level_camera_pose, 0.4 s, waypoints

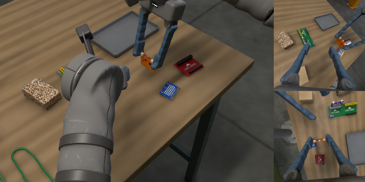R 32 538 598, -20 96 -21, -68 1 73, 50. L -67 535 524, -1 68 73, 99 -10 10, 75. Camera 651, 1 75 67, 100 -1 0
R508635400480596479432501573050 L483634381499568573599490510075

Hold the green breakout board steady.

R508638400481597482434501575038 L473637391471584547583497556075
